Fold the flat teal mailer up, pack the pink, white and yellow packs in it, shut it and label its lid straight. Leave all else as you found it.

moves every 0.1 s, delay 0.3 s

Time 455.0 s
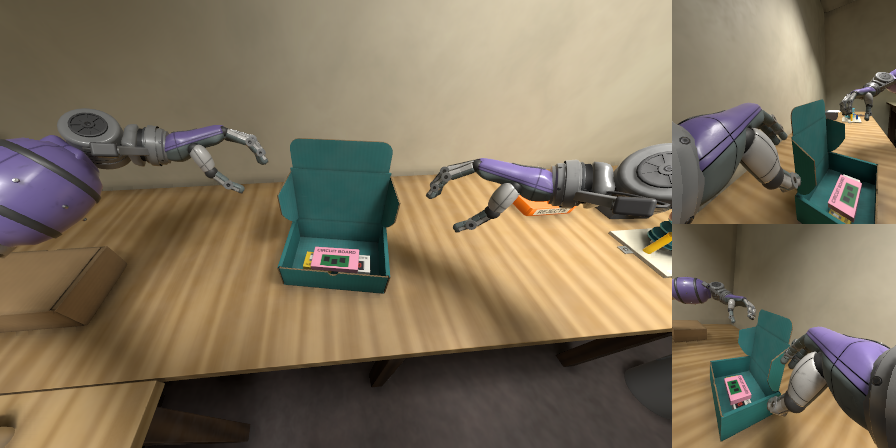C546 R546564326439579503449458575057t515511624i521583626m504583625r487584622e621539241 L455560346569572491443546432057t515489624i521417625m504417625r488416621e387552267 E500546

R479503522500503506500 L512507504500499499500
L505503501
R499500500
hold
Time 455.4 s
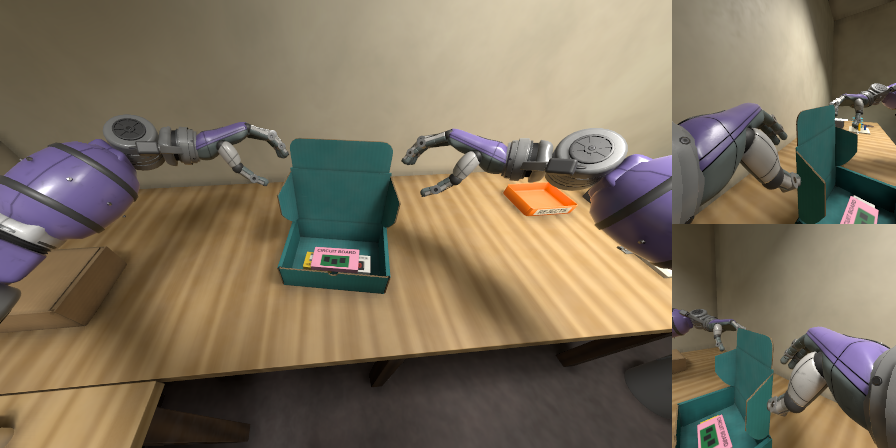C546 R535560344427569506461452579057t515511624i521583626m504583625r487584622e613549257 L465562352574567492448548430057t515489624i521417625m504417625r488416621e393556272 E500546

hold
hold
R489510501 L507506500
R479519502499500500500t500502500i500498500m500498500r500498500 L513512498499499500500t500498500i500503500m500502500r500503500
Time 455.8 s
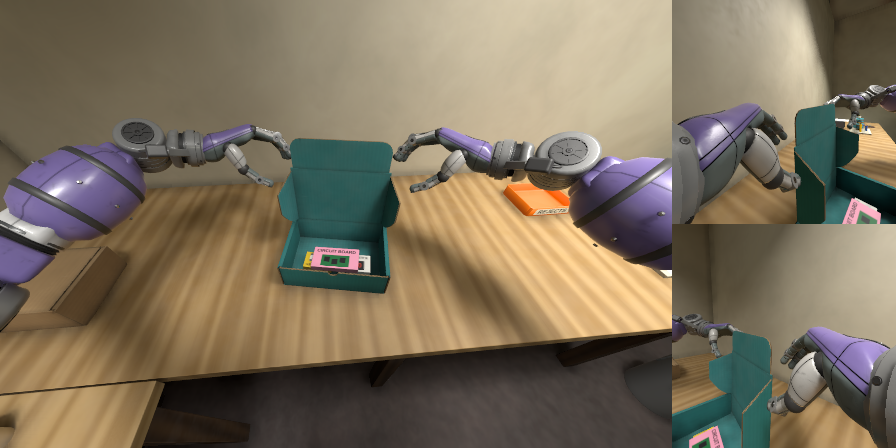C546 R533561346426567508464451579057t515511624i521583626m504583625r487584622e612551259 L466563353574567493449549429057t515489624i521417625m504417625r488416621e393556273 E500546

R478519500495504500500t500506500i500497500 L514513496495496500500t500494500
R486511498491508501500t500502500i500498500r500498500 L510509495491492500500t500498500i500502500r500502500
R491506495489510501500t500502500i500498500r500496500 L508506494490490501500t500496500i500503500m500502500r500503500
R492507495489510501500t501513498i500492499m500495499r500494500 L507506494489490501500t501485498i500509499m500505499r500505500
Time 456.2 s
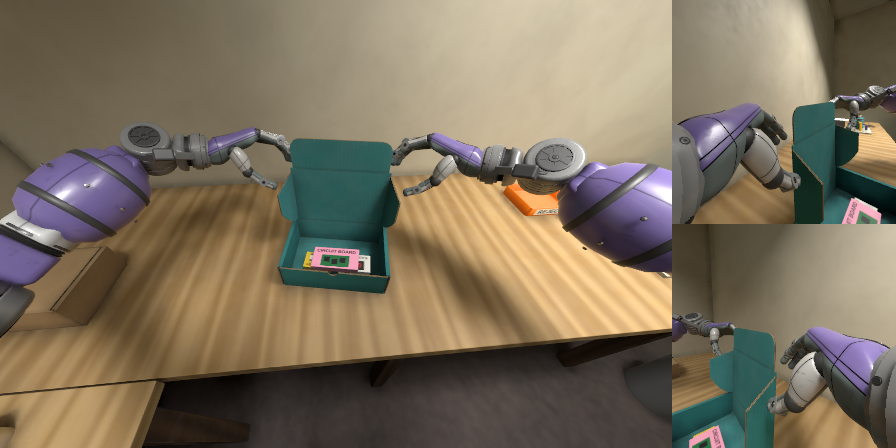C546 R529564346426567507464451579057t515511624i521582626m504582625r487583622e610553261 L469565353574567493449549429056t515489624i521417625m504418625r488417621e394557273 E500546

R493505498491509501500t502526495i500485498m500491499 L506505496491492501500t502472494i500516498m500509499r500505500
R495504500492507501500t503530492i500482497m501489498r500495500e501487503 L504504499493493501500t503468491i499519496m500511498r500505500e494488499
R496503500493506501500t503524493i499486497m501491499r500495500 L504503500494494501500t503475491i499516496m500510498r500507500
R497503500494506501500t501506499i499493499m500497500 L504503500494494500500t499515504i500495501m500499501r500502500
